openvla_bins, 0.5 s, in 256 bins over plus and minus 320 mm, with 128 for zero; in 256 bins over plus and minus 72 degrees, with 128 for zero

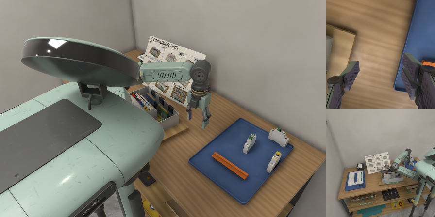R 150 50 1039, 4 78 63, 79 36 -49, 68. Base. Camera 829, -4 -78 -63

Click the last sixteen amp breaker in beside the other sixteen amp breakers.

175 143 108 131 181 171 145 128 128 128
